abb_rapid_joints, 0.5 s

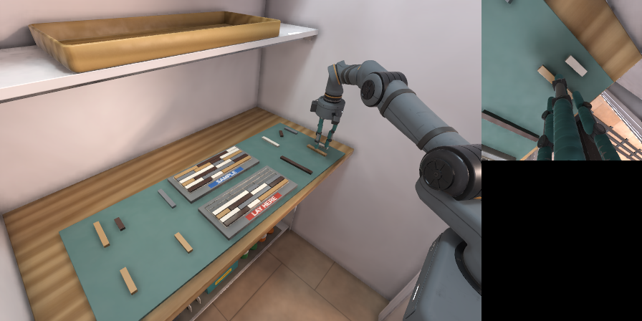R joints 34 3 72 35 -27 86 -57, 602 -406 54, -1 -3 -100, -8 -100 3, 38. Torso joints 751. Camera 256 472 612, 54 -58 -61, -71 -70 4
MoveAbsJ [34.1,2.7,72.1,34.7,-26.6,86.4,-57.1], vmax, fine, tool0;
g_MoveTo 38.1;
Set_torso [750.6];

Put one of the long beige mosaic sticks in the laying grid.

MoveAbsJ [34.3,2.8,75.3,33.4,-25.7,84.0,-56.4], vmax, fine, tool0;
g_MoveTo 19.1;
